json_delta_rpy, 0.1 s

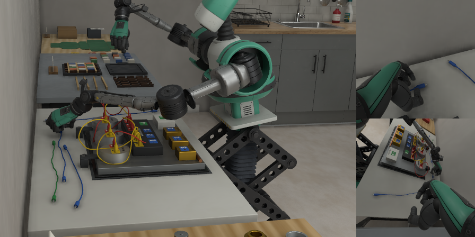R 399 -372 266, -14 -16 -98, 36 91 -20, 12, tips 18 28 107, 18 66 108, 6 44 75, -10 40 66, -21 39 60. L 696 -72 21, 1 -53 -85, -100 0 -1, 12, tips 18 -28 106, 17 -66 108, 7 -43 74, -10 -41 66, -22 -39 60. Base. Camera 766 1971 680, -24 -93 -29, -97 24 4

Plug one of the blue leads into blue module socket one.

{"left": {"position": {"x": -0.4, "y": -1.9, "z": -1.3}}}
